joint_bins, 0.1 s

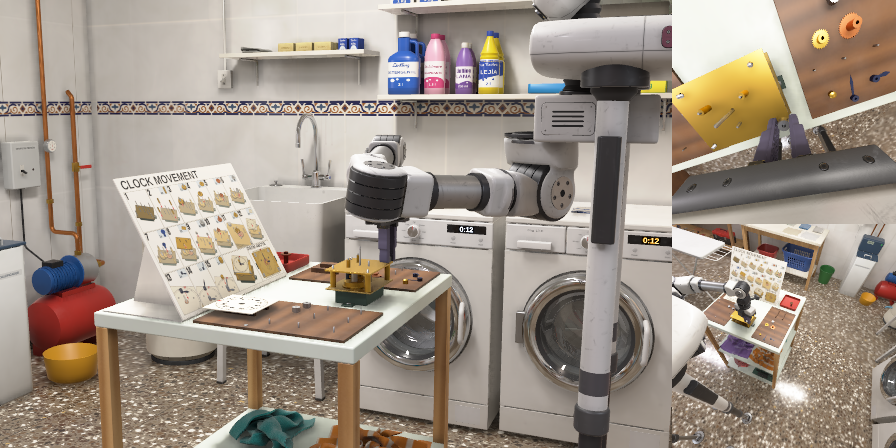R joints -57 92 79 137 80 96 110, 556 -63 79, 0 0 -100, -18 -98 0, 15. Torso joints 625. Base. Camera 53 1456 403, 37 -91 -16, -93 -38 0

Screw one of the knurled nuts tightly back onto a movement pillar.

128 128 128 128 128 128 129 0 128 128 128 128
